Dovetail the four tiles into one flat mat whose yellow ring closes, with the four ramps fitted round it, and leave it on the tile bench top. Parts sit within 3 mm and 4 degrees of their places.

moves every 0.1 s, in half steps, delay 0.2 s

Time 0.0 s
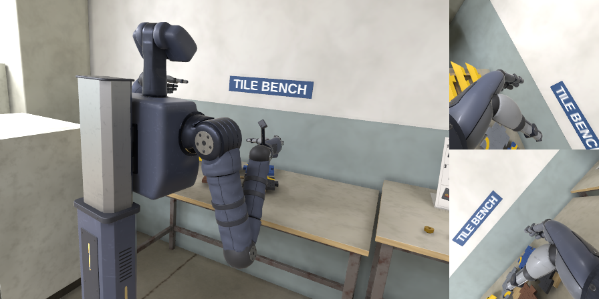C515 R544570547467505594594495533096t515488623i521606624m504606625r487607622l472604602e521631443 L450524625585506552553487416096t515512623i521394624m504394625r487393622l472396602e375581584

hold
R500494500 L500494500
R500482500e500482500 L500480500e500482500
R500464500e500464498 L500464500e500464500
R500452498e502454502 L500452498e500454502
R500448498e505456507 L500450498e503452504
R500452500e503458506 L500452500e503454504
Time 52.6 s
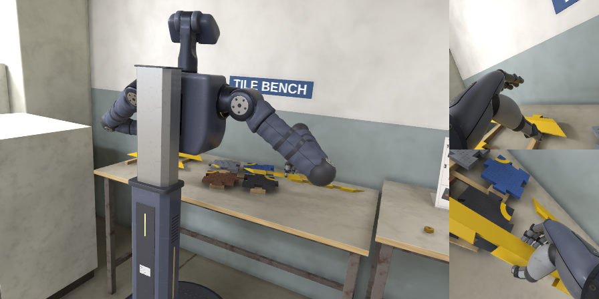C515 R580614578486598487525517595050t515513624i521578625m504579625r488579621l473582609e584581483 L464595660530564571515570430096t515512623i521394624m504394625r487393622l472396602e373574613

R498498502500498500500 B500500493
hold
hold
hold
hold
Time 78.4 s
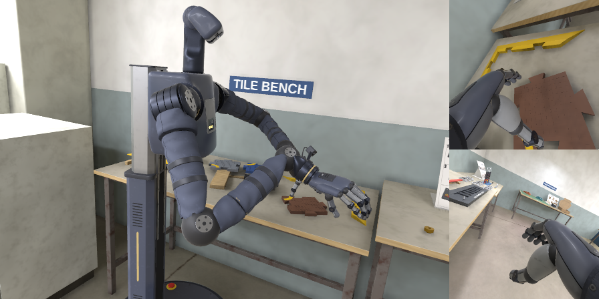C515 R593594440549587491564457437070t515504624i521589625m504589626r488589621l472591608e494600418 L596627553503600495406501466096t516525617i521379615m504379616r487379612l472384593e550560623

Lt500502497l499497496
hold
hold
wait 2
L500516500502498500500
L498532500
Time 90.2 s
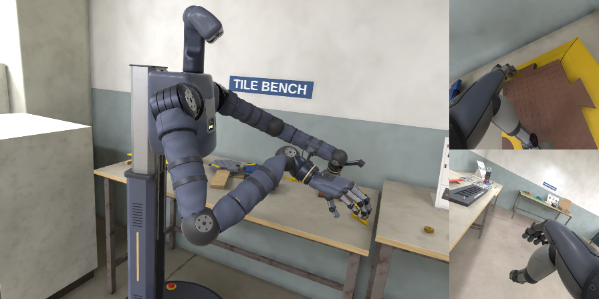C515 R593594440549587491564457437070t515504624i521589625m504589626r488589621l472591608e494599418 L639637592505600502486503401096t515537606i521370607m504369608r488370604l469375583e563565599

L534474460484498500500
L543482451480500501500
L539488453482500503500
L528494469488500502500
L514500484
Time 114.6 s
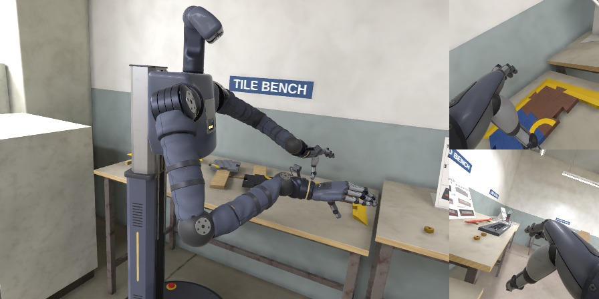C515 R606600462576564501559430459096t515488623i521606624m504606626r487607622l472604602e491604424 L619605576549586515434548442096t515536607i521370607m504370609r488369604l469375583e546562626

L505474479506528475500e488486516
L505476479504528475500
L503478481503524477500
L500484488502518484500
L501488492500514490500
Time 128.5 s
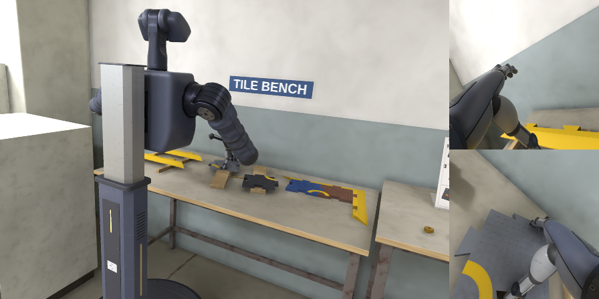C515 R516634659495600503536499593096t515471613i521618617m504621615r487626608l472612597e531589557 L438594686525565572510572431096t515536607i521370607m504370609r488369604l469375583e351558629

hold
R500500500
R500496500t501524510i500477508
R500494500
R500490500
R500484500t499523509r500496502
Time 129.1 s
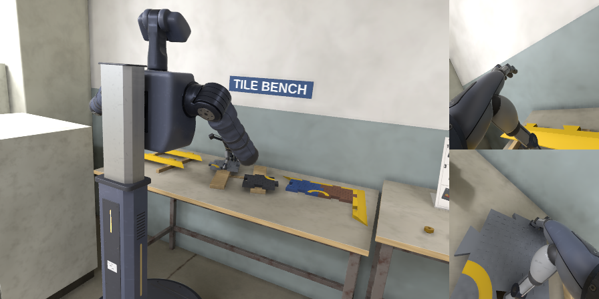C515 R516634659496600503536499593096t516471614i521618617m504621616r488625609l472610598e531589557 L438595686525565572510572431096t515536607i521370607m504370609r488369604l469375583e351558629

R502478500
R502468500t497522509e513488504
R507460495500504500500e516488502
R523460478500512500500e522496486
R542466459500520500500e530504469
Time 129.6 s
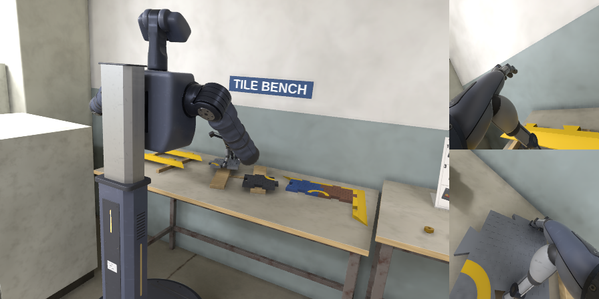C515 R516630659496600503536499593096t517471614i521617617m504620616r488625609l472610598e532588557 L438595686525565572510572431096t515536607i521370607m504370609r488369604l469375583e351558629

R560476440500526502500t497521508i500476507r501496503e537510452
R574482428500532502500e540512441
R579486423500536500500e537510438
R579486423500538500500t498519508r500493504e535508438
R579488423500538500500e533506438
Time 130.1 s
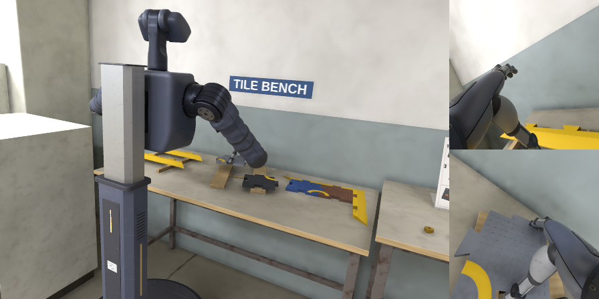C515 R529622647496600505554498584096t516472614i521617617m504621616r488625609l472610598e540590547 L438594686525565572510572431096t515536607i521370607m504370609r488369604l469375583e351558629

R581488423500538500500e531502439
R581488423500536500500e529500441
R581490423500536498500t497518507i499475507m500487504e527498441
R581492423500538498500e523496442
R579492423500538500500e522492444
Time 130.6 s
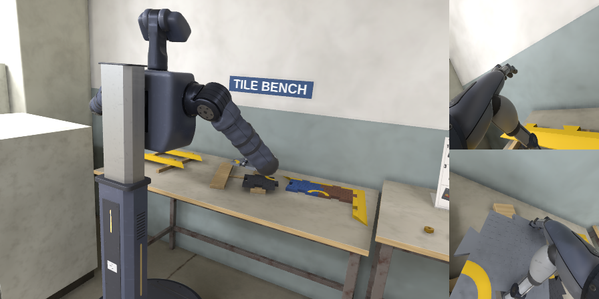C515 R550619626499600507579497561096t516471614i521617617m504620616r488625610l472610598e549591531 L438595686525565572510572431096t515536607i521370607m504370609r488369604l469375583e351558629

R579496423500536500500e520492444
R579496423500536500500t496516507r501493503e518490447
R581498423500538500500e518488449
R579498423500538498500e517486451
R579500423500536498500
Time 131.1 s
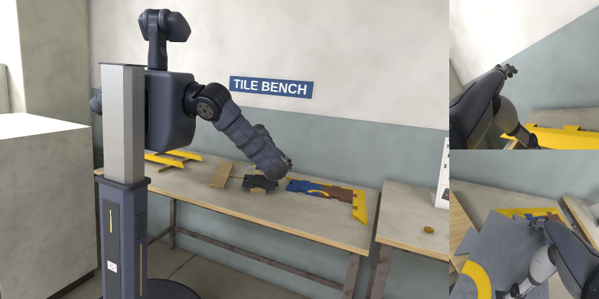C515 R571618605502600507595496530096t516472614i521617617m504620617r488624610l472610598e554589515 L438594686525565572510572431096t515536607i521370607m504370609r488369604l469375583e351558629

R579502423500536498500
R579504423500538500500i500474507
R579504423500538500500
R579506423500536498500e511482466
R580508425500536498500e510482470
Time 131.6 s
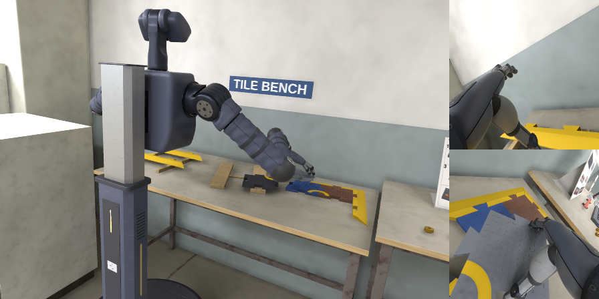C515 R593619585505600506600496496096t516471614i521617618m504620617r488624610l472610598e557586503 L438594686525565572510572431096t515536607i521370607m504370609r488369604l469375583e351558629

R580508425500536498500e509484476
R577508423500538498500e507486481
R577510423500538498500
R576510428500536498500i500473507r500493504
R564518440500528498500
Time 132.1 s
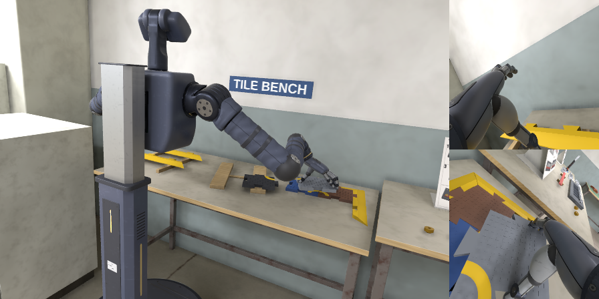C515 R614622564507600504593495462096t516471614i521617618m504620617r488624610l472610598e559582495 L438595686525565572510572431096t515536607i521370607m504370609r488369604l469375583e351558629

R546528457500520498500
R525534476500512498500
R509528493
R500516500
R498502500500500500500
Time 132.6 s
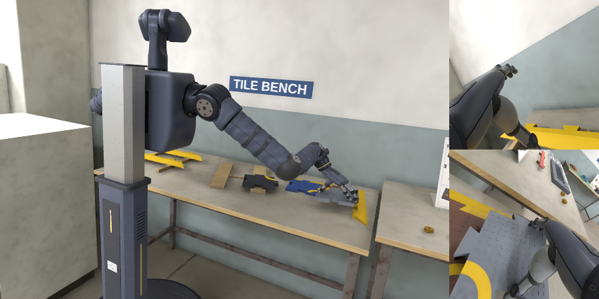C515 R629629549509600502581494442096t516471614i521617618m504620617r488624610l472610598e559582495 L439594686525565572509572431096t515536607i521370607m504370609r488369604l469375583e351558629

Ri499472508m501487504r500492504
R498496500
hold
hold
hold
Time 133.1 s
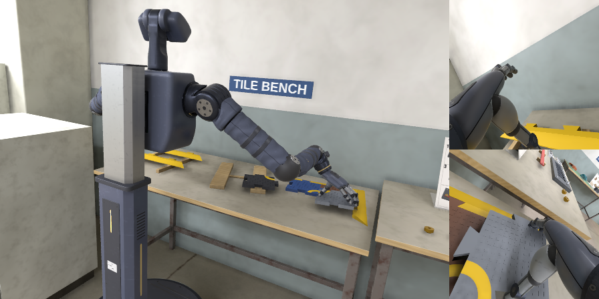C515 R629631549509600502581494442096t516471614i521617618m505620617r488624610l472610598e559582496 L438594686525565572510572431096t515536607i521370607m504370609r488369604l469375583e351558629

R498496502i500471507r500492504
hold
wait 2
R500504498501498494500
R500510498500498490500
R498514498
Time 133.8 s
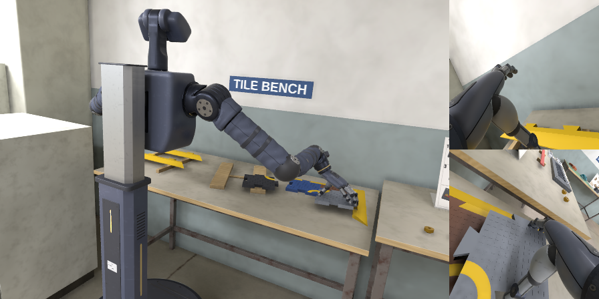C515 R629631549509600501581494442096t517471614i521616618m505620617r488624611l472610598e559582496 L439594686525565572510572431096t515536607i521370607m504370609r488369604l469375583e351558629

R498512500
R500508500500500498500i499470507m500487503
R500504500
R498500502
R496498503
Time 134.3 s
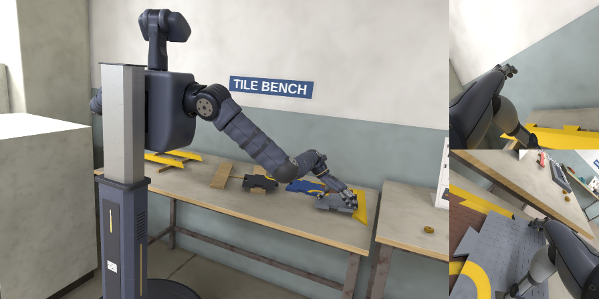C515 R629635549513599501581490442096t517471614i521616618m505620617r488624611l472610598e557584495 L439594686525565572510572431096t515536607i521370607m504370609r488369604l469375583e351558629

R496498503500500502500
R496498501499500504500
R498496500499500506500
R500496502499500506500 L498500500
R500496502499500506500
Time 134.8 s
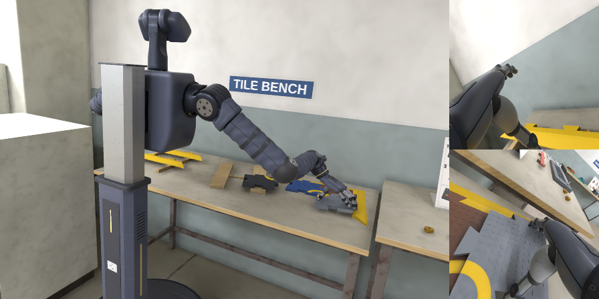C515 R629636549512599501581490442096t517471614i521616618m504620617r488624611l472610598e557584496 L439594686525565572510572431096t515536607i521370607m504370609r488369604l469375583e351558629

R500498502501500506500
R500500502503500506500
R500498502503500504500
R500498502503500504500
hold
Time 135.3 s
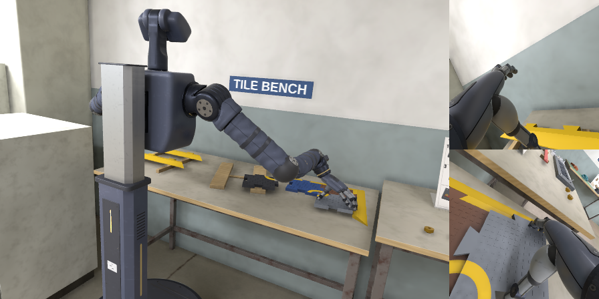C515 R629636550506600501582495442096t516471614i521616618m504620617r488624611l472610598e558584497 L438594686525565572509572431096t515536607i521370607m504370609r488369604l469375583e351558629

R498500500
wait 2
R500502500500500502500t498508504i500485505m501493502r501496502
Rt499500500i500500501m500500501r500500501 L500500500
R500502498502502502500t500498499i500501499m500501499r500501499l500501499
Rt500496497i500501498m500502498r500502498l500503498
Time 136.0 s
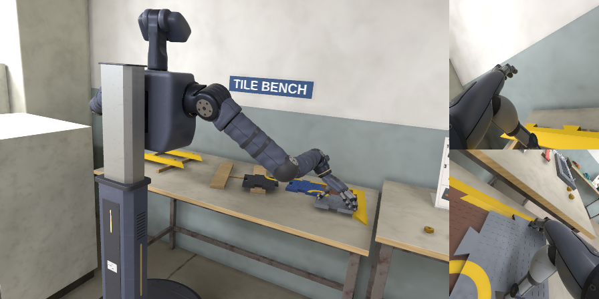C515 R629636550505600501582496442096t516471614i521617618m504620617r488624611l472610598e558584498 L438594686525565572510572431096t515536607i521370607m504370609r488369604l469375583e351558629

R499502496500504502500t500496497i500502498m500503497r500503497l500504496
Rt500495494i500510491m499507493r500505495l500510491
R498500498500502500500i500511490m499508492l498512488
Rt499497496i500508493m500505495
Ri500503498
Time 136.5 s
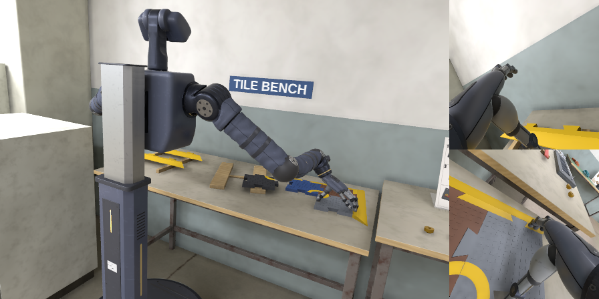C515 R629636549504600501580497441096t516466610i521622614m504625613r488629607l472613596e558584498 L438594686525565572510572431096t515536607i521370607m504370609r488369604l469375583e351558629

Rt500500499l499504495
hold
Rl499504496
R499498504502502502500
R491494522507502509500
R484488539512500514500e505496517
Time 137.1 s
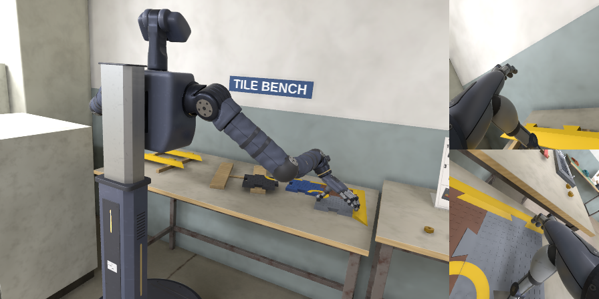C515 R628636549504600501580497440096t515464606i521630607m504630608r488631604l470623585e558584498 L438595686525565572510572431096t515536607i521370607m504370609r488369604l469375583e351558629

R480488543515500516500
R483492537514500514500
R489500522509500509500
R497506507503500504500
hold
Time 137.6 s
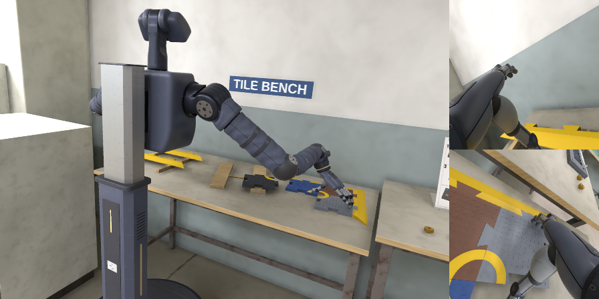C515 R624634558493599512579512440096t516464606i521630607m504630608r488631604l469625583e559584502 L438595686525565572510572431096t515536607i521370607m504370609r488369604l469375583e351558629

Rm500500501
hold
Rm499500501
R500500500 L502496498
R496480503 L499480496496500503500
R489458508502498500500 L495460495490500503500
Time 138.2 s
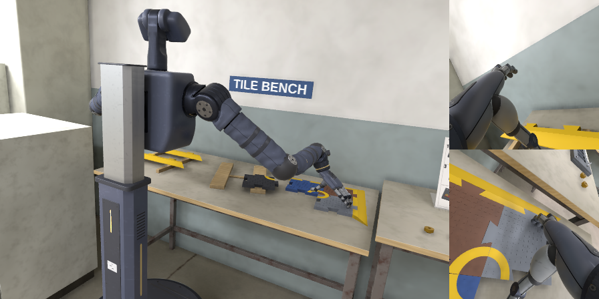C515 R624635559493599512579513440096t516464606i521630607m504631608r488631604l469625583e559584503 L438595686525565572510572431096t515536607i521370607m504370609r488369604l469375583e351558629

R463448524507494493500 L493438493484500504500
R433456541510490486500 L493422491479500507500
R417466551512488484500 L493410491477500510500
R410472556514486484500e482520489 L493406491475500510500e491448505
R408476559514486484500e481520495 L495412491477500508500e497452509
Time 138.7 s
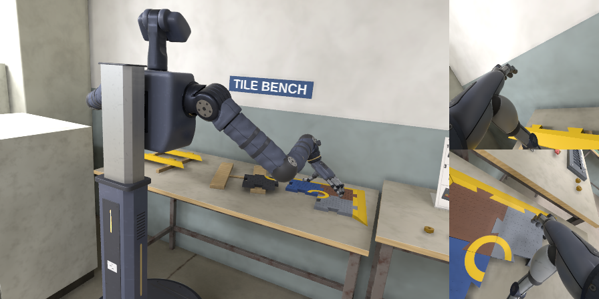C515 R614624566499599517583511445096t516464606i521630607m503631608r488631604l469625583e558585500 L437580684522575563506563423096t515536607i521370607m504370609r488369604l469375583e348552629

R408476557514486484500e480522503 L495424491481500507500
R406476557516486483500e477524510 L497444492485500506500
R406476559516484483500e476526516 L497462496488500504500
R408476559516484485500e477526522 L498480498
R410476558516486485500e476524528
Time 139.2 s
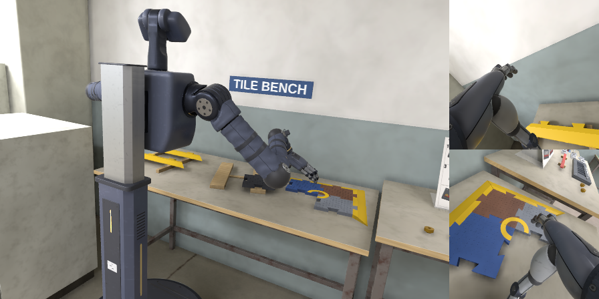C515 R590617582512595530590503457096t516464606i521630607m503631608r488631604l469625583e552591500 L435561682516586549502549413096t515536607i521370607m504370609r488369604l469375583e347541631

R410476558518486485500e475524532 L500500500
R408478557518486487500e473524535
R408478557518486487500e471524537
R410476558518486487500e470522541
R410478558519486489500e468520543
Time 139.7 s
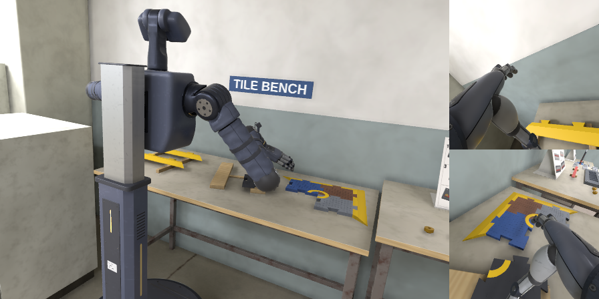C515 R566611598519586546595495469096t516464606i521630607m503631608r488631604l469625583e546597508 L435560681516587547502548412096t515536607i521370607m504370609r488369604l469375583e347540631

R410478556519484489500e466518544
R408476557521484489500e464516544
R410478556521486489500e463516546
R417480553519488491500e464512544
R424482548517488491500e467508537
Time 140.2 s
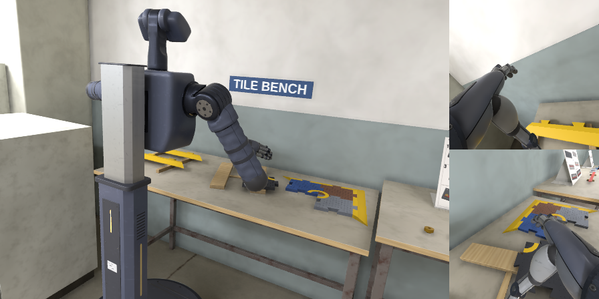C515 R542604615521574563597488481096t516464606i521630607m503631608r488631604l469625583e537603520 L435560681516587547502548412096t515536607i521370607m504370609r488369604l469375583e347540631

R443484537515490494500e476506528
R461490524510492497500e485504519
R481496511
R494498503502498500500
R500500500
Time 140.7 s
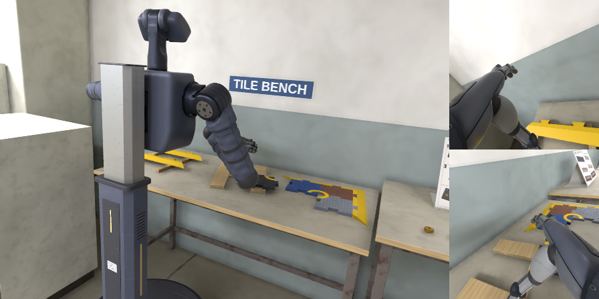C515 R526600626520565573598484488096t516464606i521630607m503631608r488631604l469625583e529605530 L435560681516587547502548412096t515536607i521370607m504370609r488369604l469375583e347540631

hold
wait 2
R502500498
L500502500
hold
hold
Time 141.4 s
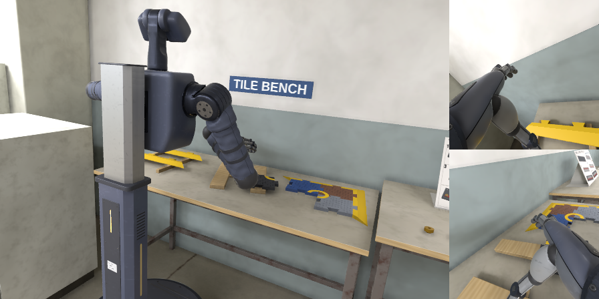C515 R526600626520564574598484488096t516464606i521630607m503631608r488631604l469625583e529605530 L435560681516587547502548412096t515536607i521370607m504370609r488369604l469375583e347540631

hold
B500500497
B500500487
B500500472
R504502497 L504498499 B500500457
R506502497 B500500445
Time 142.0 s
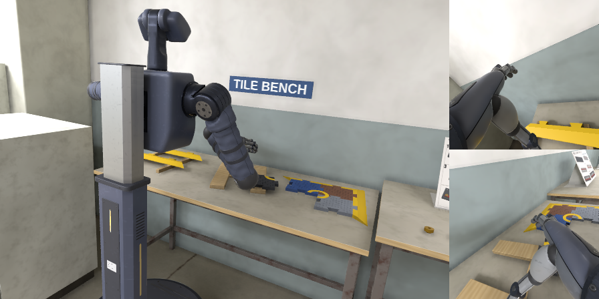C515 R528600623522564573598484485096t516464606i521630607m503631608r488631604l469625583e529605528 L438560682517587547500548412096t515536607i521370607m504370609r488369604l469375583e349540632

B500500435
L504500499 B500500429
B500500426
B500500427
R500500498500502500500 B500500430
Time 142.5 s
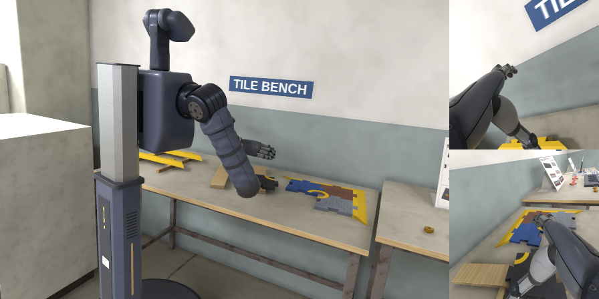C515 R549600600538564567592484464096t516464606i521630607m503631608r488631604l469625583e529605508 L475560677527587542480548414096t515536607i521370607m504370609r488369604l469375583e374540648

B500500436
R500498500500500500500 B500500446
B500500458
R498498502 L496500501 B500500472
B500500487
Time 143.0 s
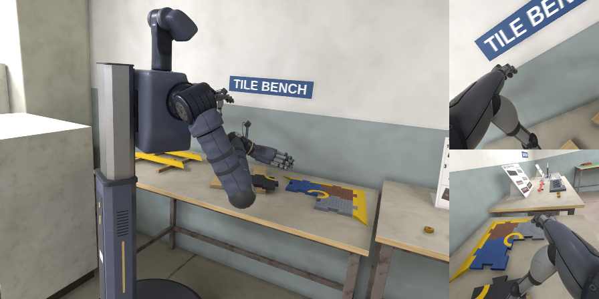C515 R565600571552564556581484443096t516464606i521630607m503631608r488631604l469625583e523605486 L511560663536587535461548421096t515536607i521370607m504370609r488369604l469375583e407540659

R497500505 L494500503
R498500502
hold
hold
hold
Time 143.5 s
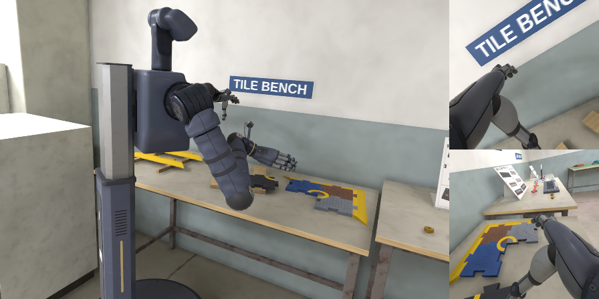C515 R566600567554564554579484440096t516464606i521630607m503631608r488631604l469625583e521605482 L515560661538587533458548423096t515536607i521370607m504370609r488369604l469375583e414540661

R503504510495498505500
R506510523489498510500
R510518537484496515500
R513524547481496519500
R512526549477494522500
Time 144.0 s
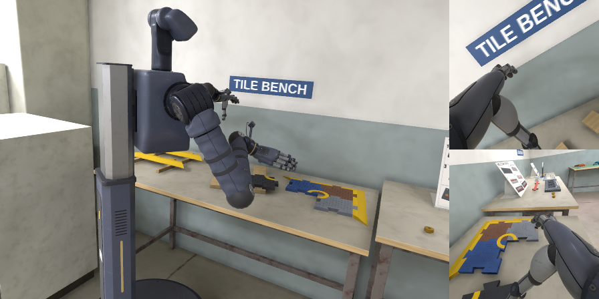C515 R567601570550570551580485442096t516464606i521630607m503631608r488631604l469625583e521605485 L515560661538587533458548423096t515536607i521370607m504370609r488369604l469375583e413540661

R504526550475494522500
R497526547475494522500
R491526544475494522500e507476562
R484528541475494522500
R477528538475494522500
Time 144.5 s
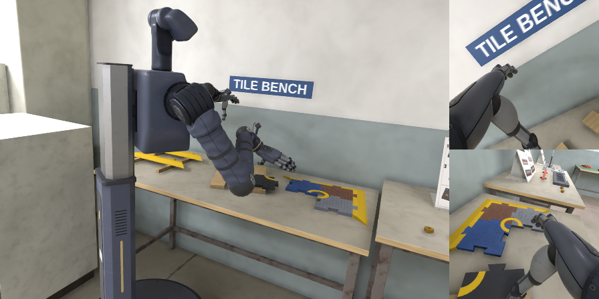C515 R568610582532588536585490449096t516464606i521630607m503631608r488631604l469625583e523601502 L515560661538587533458548423096t515536607i521370607m504370609r488369604l469375583e413540661

R469528533473494522500e496478555
R462528530473494520500e507470547
R462530526476494518500e510468541
R465528520480494515500e507472535
R472522512484496513500e504478528
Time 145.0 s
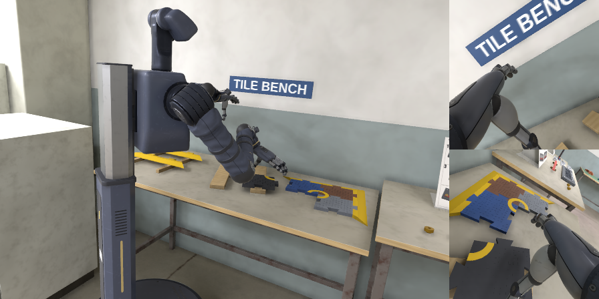C515 R559618591512598515589496456096t516464606i521630607m503631608r488631604l469625583e524594516 L515560661538587533458548423096t515536607i521370607m504370609r488369604l469375583e414540661

R481512509489498510500e503484520
hold
R496500501
R498500500500500500500
R500500500
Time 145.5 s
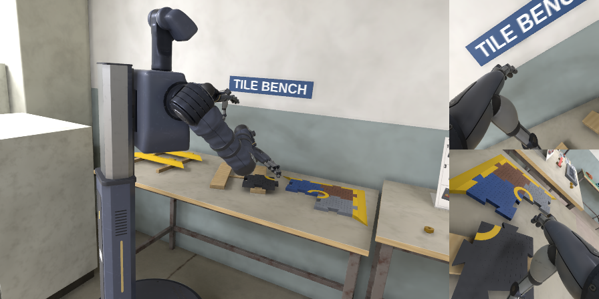C515 R554622594503600504591499458096t516464606i521630607m503631608r488631604l469625583e525589523 L515560661538587533458548423096t515536607i521370607m504370609r488369604l469375583e413540661

hold
hold
hold
R502500498
hold
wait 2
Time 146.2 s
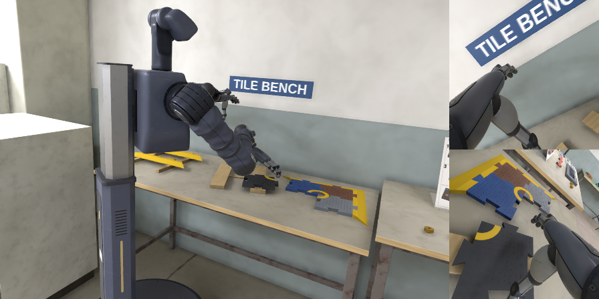C515 R554622594503600504591499458096t516464606i521630607m503631608r488631604l469625583e525589523 L515560661538587533458548423096t515536607i521370607m504370609r488369604l469375583e413540661

R498516500e506496499
R498532502e512494496
R500538502e512494496
R500538500e510494497
R500532500e508496497
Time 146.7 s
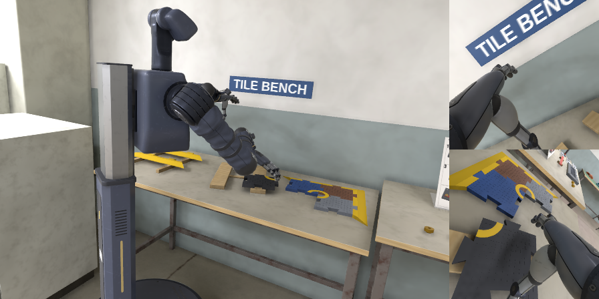C515 R553627594504600504591499458096t516464606i521630607m503631608r488631604l469625583e526588522 L515560661538587533458548423096t515536607i521370607m504370609r488369604l469375583e413540661

R500526500e506496499
R500520500e506496499
R500514500e506496499
hold
hold
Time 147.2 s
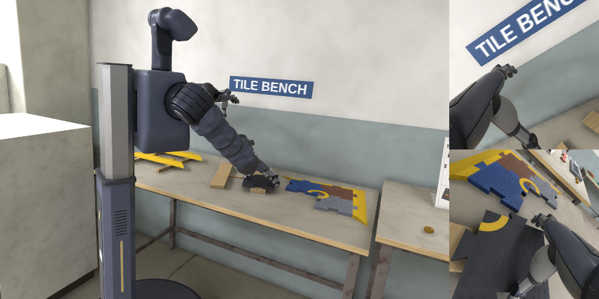C515 R553634594504600504591499458096t516464606i521630607m503631608r488631604l469625583e528587522 L515560661538587533458548423096t515536607i521370607m504370609r488369604l469375583e413540661

hold
hold
R500500500498498500500t500504504i500495504m501495504r500496504l501497504
R500500500498496500500t500505506i500494505r500495505l501496505e508492501
R501500504500492500500i500494505m500495505r500495505l501497504e514488500
R501500506500490500500t499498498i500495504m500495504r500499500l501496504e514488498
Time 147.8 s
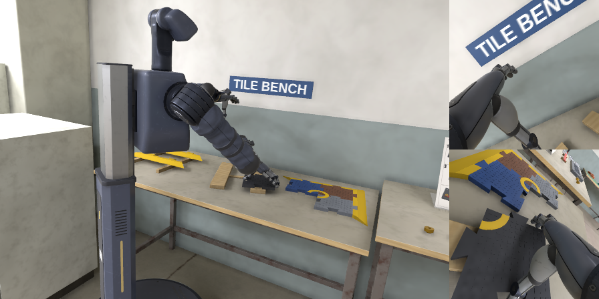C515 R553634594503600504591498459096t516465607i521627609m504628611r488630606l470624585e528587522 L515560661538587533458548423096t515536607i521370607m504370609r488369604l469375583e413540661

R501502504500492500500i500495504m500495504l501496504
Ri500495504m500499501l501496504
Ri501495504r500501499l501497503
Rt500501501i501498501m500498501r500499500l501495505
Rt500510507i501492503m500494502r500498501
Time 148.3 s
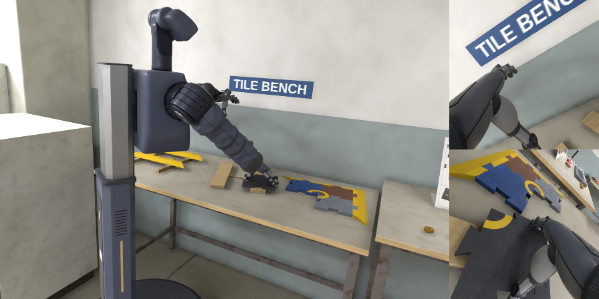C515 R554634595504600504593498464096t515464607i520621615m504623615r488628607l471617592e531585521 L515560661538587533458548423096t515536607i521370607m504370609r488369604l469375583e413540661

Rt501520512i500486505m500490503r500497502l500497503
Rt501528514i500481506m500488503r500497502
Rr500497502
Rt501525512i500480507m500486504r500497502l500498501
Ri500479507r500496502
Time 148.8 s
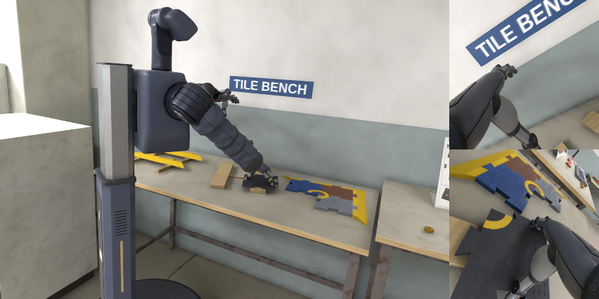C515 R553634595503600504593499464096t515470612i521618616m504622616r488627608l472613596e531585521 L515560661538587533458548423096t515536607i521370607m504370609r488369604l469375583e413540661

Ri500479508
Rm500486504r500496502
hold
R500500500
R500498500t500522509i500479507e508490501
R500494500e512484502
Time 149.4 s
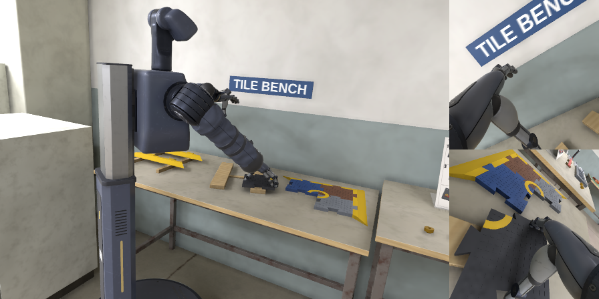C515 R554634595503600504593498464096t515471614i521618616m504621616r488626608l472611597e531585521 L515560661538587533458548423096t515536607i521370607m504370609r488369604l469375583e413540661

R500490500e512486502
R502486500
R502480500t498520508m500486504r500497502
R502474500
R506468499
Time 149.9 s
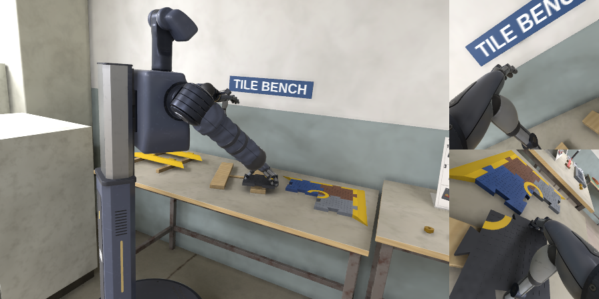C515 R554632595503600504593498464096t516471614i521618617m504621616r488625608l472611597e533582521 L515560661538587533458548423096t515536607i521370607m504370609r488369604l469375583e413540661

R522462497500502500500t497519508i500478507r501495503
R540462494500506500500
R565472488500510498500t497518508m501485504
R586482483500510498500
R597488473501512496500t497517507r500495503e528474486
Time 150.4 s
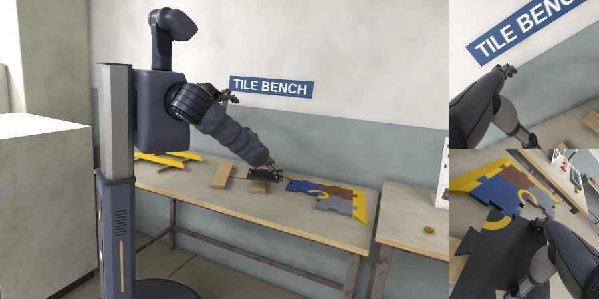C515 R560624594503600503592498461096t516471614i521618617m504621617r488625609l472611597e536579521 L515560661538587533458548423096t515536607i521370607m504370609r488369604l469375583e413540661

R595490461501514496500e529478477
R584496443499514496500e529488463
R574500428499514496500t496516507i499478507m500485504r500494503e529498449
R560504418501514496500e529506437
R549508413502512498500t497515506e524510432
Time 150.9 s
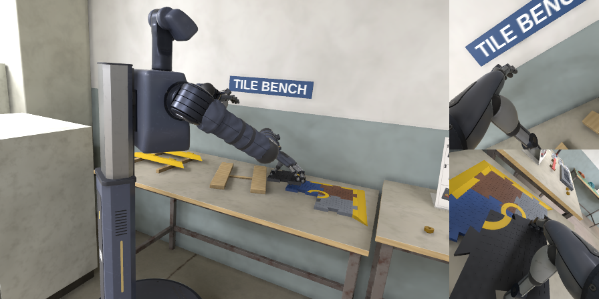C515 R584623583507600502587495451096t516471613i521618617m505621617r488625609l472611597e543574516 L515560661538587533458548423096t515536607i521370607m504370609r488369604l469375583e413540661

R535520426500510498500e514512443
R524530446500508498500e506512461
R512534472
R504528489i500476507m501484504r500494504
R500516498
